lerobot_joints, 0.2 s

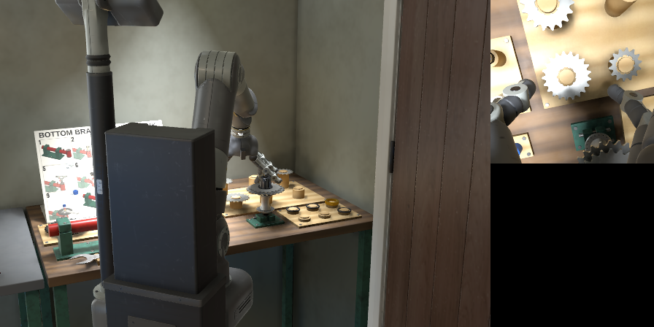R joints -2 17 12 99 -13 54 55, 647 144 96, 27 14 -95, 53 -85 2, 100, tips 0 -63 176, 30 123 159, 0 60 178, -30 123 159. Torso joints 562. Base. Camera -1137 -600 683, 89 36 -26, 37 -93 -1
{"j1.pos": -1.9, "j2.pos": 17.4, "j3.pos": 11.5, "j4.pos": 99.1, "j5.pos": -12.7, "j6.pos": 54.4, "j7.pos": 55.1, "grip.pos": 66, "thumb_x.pos": 0.0, "thumb_y.pos": -62.8, "thumb_z.pos": 176.0, "index_x.pos": 30.3, "index_y.pos": 122.9, "index_z.pos": 158.6, "middle_x.pos": 0.0, "middle_y.pos": 60.4, "middle_z.pos": 177.7, "ring_x.pos": -30.3, "ring_y.pos": 122.9, "ring_z.pos": 158.7, "t1.pos": 561.7, "forward.pos": 0.0, "left.pos": 0.0, "turn_left.pos": 0.0}

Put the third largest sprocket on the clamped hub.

{"j1.pos": -1.5, "j2.pos": 19.1, "j3.pos": 12.5, "j4.pos": 101.3, "j5.pos": -9.8, "j6.pos": 47.4, "j7.pos": 54.2, "grip.pos": 66, "thumb_x.pos": 0.0, "thumb_y.pos": -63.0, "thumb_z.pos": 175.9, "index_x.pos": 30.3, "index_y.pos": 124.8, "index_z.pos": 156.7, "middle_x.pos": 0.0, "middle_y.pos": 60.8, "middle_z.pos": 177.6, "ring_x.pos": -30.3, "ring_y.pos": 125.3, "ring_z.pos": 156.3, "t1.pos": 561.8, "forward.pos": -0.1, "left.pos": 0.0, "turn_left.pos": 0.0}
